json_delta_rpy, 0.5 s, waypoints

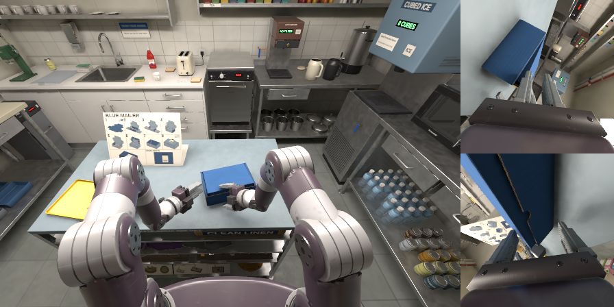R 491 26 960, 49 61 -62, -68 -19 -71, 82. L 505 141 1002, 79 -55 -28, 37 6 93, 24. Base. Head 0 43. Camera 26 1 1666, 73 0 -69, 0 -100 0

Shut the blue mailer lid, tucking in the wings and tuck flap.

{"right": {"position": {"x": -1.6, "y": -0.8, "z": -19.7}, "rotation": {"roll": -0.1, "pitch": 0.1, "yaw": 0.0}}, "left": {"position": {"x": 0.0, "y": 0.4, "z": -0.3}, "rotation": {"roll": 0.0, "pitch": -0.1, "yaw": 0.0}}}
